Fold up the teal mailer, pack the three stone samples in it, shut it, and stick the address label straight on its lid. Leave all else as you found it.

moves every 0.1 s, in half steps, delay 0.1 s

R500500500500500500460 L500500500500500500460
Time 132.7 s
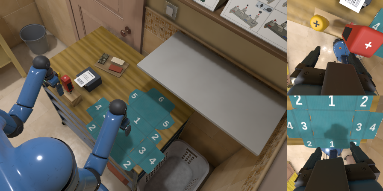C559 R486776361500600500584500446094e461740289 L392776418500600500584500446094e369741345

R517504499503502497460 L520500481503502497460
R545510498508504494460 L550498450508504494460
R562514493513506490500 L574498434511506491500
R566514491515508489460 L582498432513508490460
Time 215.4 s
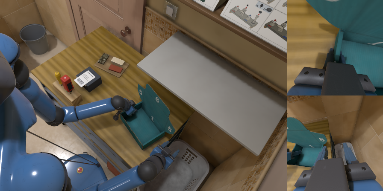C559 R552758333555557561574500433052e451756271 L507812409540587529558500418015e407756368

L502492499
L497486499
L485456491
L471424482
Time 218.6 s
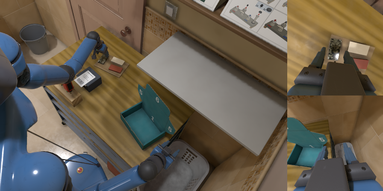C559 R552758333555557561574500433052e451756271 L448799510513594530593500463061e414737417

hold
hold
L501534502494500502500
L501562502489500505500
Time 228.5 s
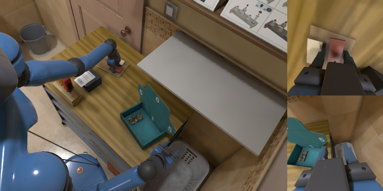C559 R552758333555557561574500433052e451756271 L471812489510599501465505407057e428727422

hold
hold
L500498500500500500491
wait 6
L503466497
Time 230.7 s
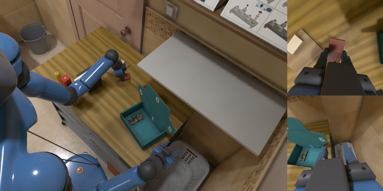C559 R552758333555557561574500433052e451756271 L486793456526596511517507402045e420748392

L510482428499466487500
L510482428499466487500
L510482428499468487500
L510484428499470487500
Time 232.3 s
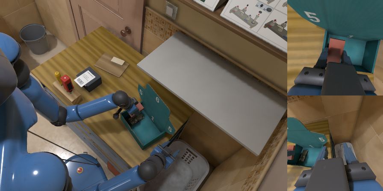C559 R552758333555557561574500433052e451756271 L508786394533591524557500418045e413755367

L534508437
L532528452
L523548468498500501500
L513552486492500508500
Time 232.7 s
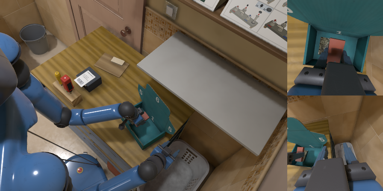C559 R552758333555557561574500433052e451756271 L516791382533591523557501418045e418754365

L506550499487500516500
L504548505485502520500
L503548503485502522500
L503548503485500522500
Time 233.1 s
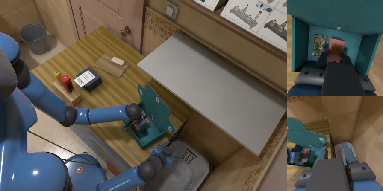C559 R552758333555557561574500433052e451756271 L517802381522597514556500417045e424752366

L503544501486500519500
L502534499489500515500
L500524500493500509510
L498512501
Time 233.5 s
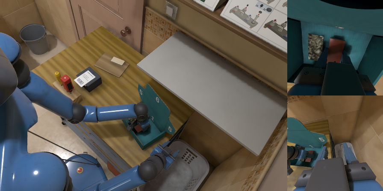C559 R552758333555557561574500433052e451756271 L518811381508600505556500417045e434748368

hold
L497498499500500500500
hold
L500500500
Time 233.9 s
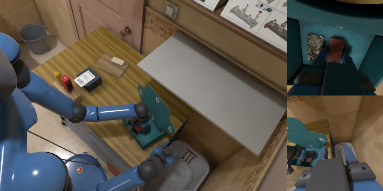C559 R552758333555557561574500433052e451756271 L518812381507600505556500417055e435748369

hold
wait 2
L499478498508500488500
L497458497516500476500
L494450496520500472500
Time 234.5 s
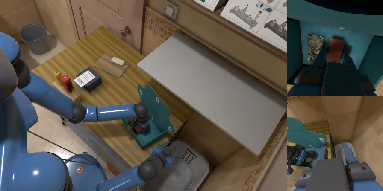C559 R552758333555557561574500433052e451756271 L518811381511599507556500417055e432749368

L492446497520500472500
L494440496518500475500
L492436501515498478500
L482436525510500487500
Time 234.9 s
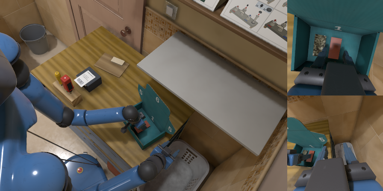C559 R552758333555557561574500433052e451756271 L516798381531593521556500417055e419753365

L468442553
L455462578500500500500
L450484591
L448492596
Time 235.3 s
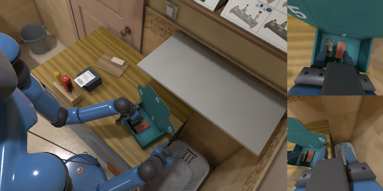C559 R552758333555557561574500433052e451756271 L510787391536590524556500417055e412755366

L448492596
L448492596
L450494596500500500507
L452494597502510504500
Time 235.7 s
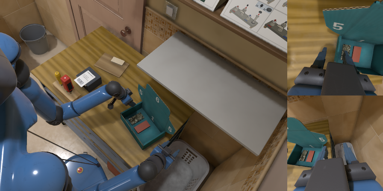C559 R552758333555557561574500433052e451756271 L499785412536590524556500417055e407755369

L457492599504522509500
L465490602503528512500
L472490603503532512500
L477490603504534514500
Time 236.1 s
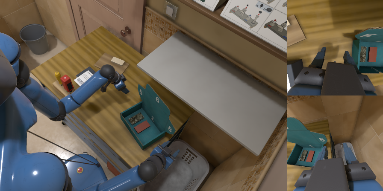C559 R552758333555557561574500433052e451756271 L489783434535592520544503410062e410755375

L479488603504534514500
L480486605504534514500
L478488605505532511500
L477488603505532511500
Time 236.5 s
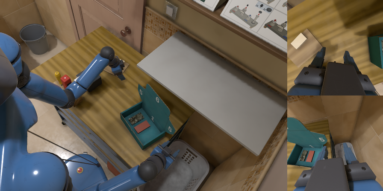C559 R552758333555557561574500433052e451756271 L484781457530594513518508402062e418749391

L477488603504534514500
L478488605504534514500
L478488605503532512500
L478488605503532512500
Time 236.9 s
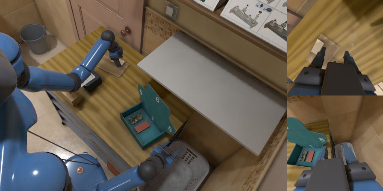C559 R552758333555557561574500433052e451756271 L479779481524597508492510401062e424739410

L481488602506534513500
L483488581506534513500
L486492558505530511500
L493496529503518507500
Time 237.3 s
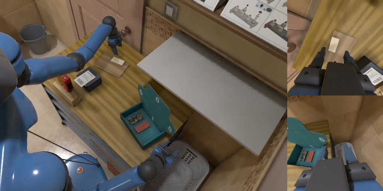C559 R552758333555557561574500433052e451756271 L475776502516599505466510407062e429721428

hold
hold
hold
hold
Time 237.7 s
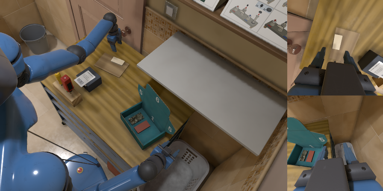C559 R552758333555557561574500433052e451756271 L474776506514599505458510410062e430715432

hold
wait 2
R500504500 L500504500
R500514500e500514500 L500516500e500514500
R499530498e503532501 L500530500e500534500
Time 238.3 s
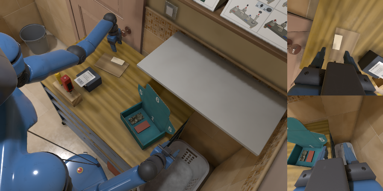C559 R552758333555557561574500433052e451756271 L474777506514599505458510410062e430715432

R500542500e500542500 L500542500e500544500
R500550500e497542499 L501550502e500542500
R500550500e497542499 L500550500e500542500
R500544500e500542500 L500544500e500542500
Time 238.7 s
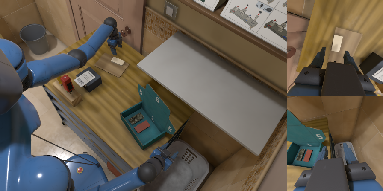C559 R552767333555557561574500433052e451764271 L474786506514599505458510410062e430723432

R500540500e500542500 L499540498e500542500
R499538498e500540500 L499538498e500542500
R499538498e500540500 L500538500e500540500
R500536500e503540501 L500536500e500540500
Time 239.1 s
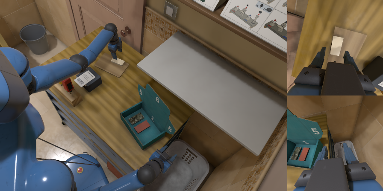C559 R552777333555557561574500433052e450774271 L474795506514599505458510410062e430733432

R500528500e505540502 L500526500e500542500
Re505524502 L500512500e500526500
hold
hold
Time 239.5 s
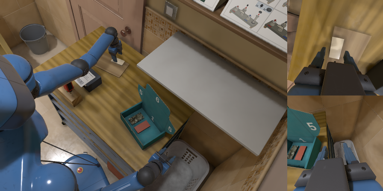C559 R552783333555557561574500433052e451782271 L474801506514599505458510410062e430741432

hold
hold
L500530500
L500554500499500503500
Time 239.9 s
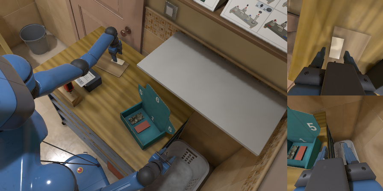C559 R552782332555557561574500433052e451781271 L474801506514599505458510410062e430740432

L500548500
L501530502501500502476
L499520498
L500510500
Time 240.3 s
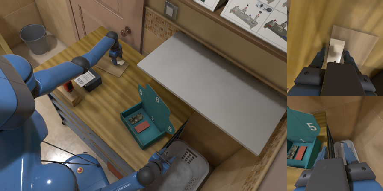C559 R552783333555557561574500433052e451781271 L474811506512599504458509410062e431737434

L500504500
hold
hold
hold
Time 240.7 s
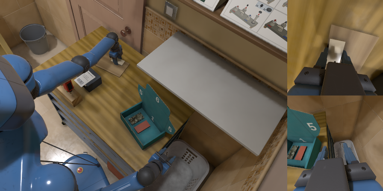C559 R552783332555557561574500433052e451781271 L474812506512599505458509410045e432736434

hold
L499504498500500500490
hold
hold
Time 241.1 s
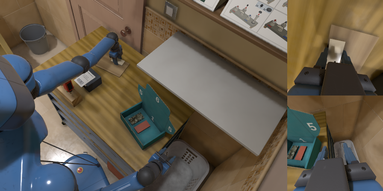C559 R552783332555557561574500433052e451781271 L474812506512599505458510410045e431736434

L504466494
L512432486
L530434470499496498500
R499500498 L548454449498490496500
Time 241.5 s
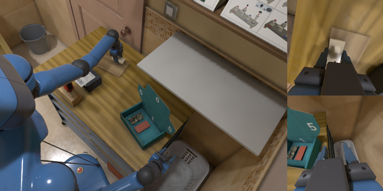C559 R552783333555557561574500433052e451781271 L476803504512599505459510409045e431741431

L555474435499480494500
L552486428498470490500
L538488421496466486500
L523484416496466486500
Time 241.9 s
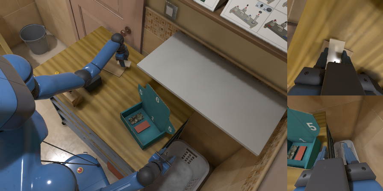C559 R552783333555557561574500433052e451781271 L487798489517598507476511403045e433750421

L509484414497468488500
L502482414497468488500
L502482412497466488500
L502484412497466488500
